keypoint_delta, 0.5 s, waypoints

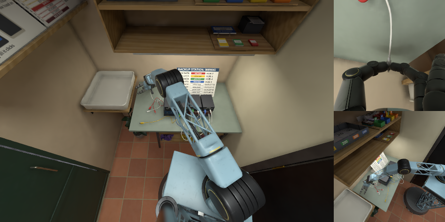R -190 915 901, -16 87 47, -95 0 -33, 3, tips 0 -15 159, 30 121 161, 0 11 161, -30 126 155. Base. Camera 999, 0 83 55, 100 0 0

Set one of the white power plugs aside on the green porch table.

R485486452521512478536519470t500519487i500505495m500471478r500500500 B500500500
